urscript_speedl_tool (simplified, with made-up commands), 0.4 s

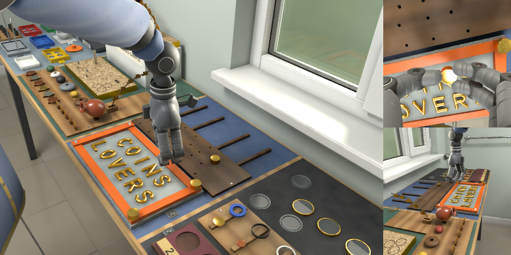R -54 574 746, 1 100 0, 33 0 -94, 14, tips 0 -19 157, 15 17 160, -15 17 160. Base. Camera 623, 1 55 84, 100 -2 0

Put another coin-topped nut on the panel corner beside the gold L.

speedl(in_tool([-0.173, -0.163, -0.002, 0.00, -0.01, -1.34]), a=5)
rq_move(255)
set_thumb([0.000, 0.000, 0.000])
set_index([0.000, 0.000, 0.000])
set_middle([0.000, 0.000, 0.000])
set_base([0.000, 0.000, 0.000])
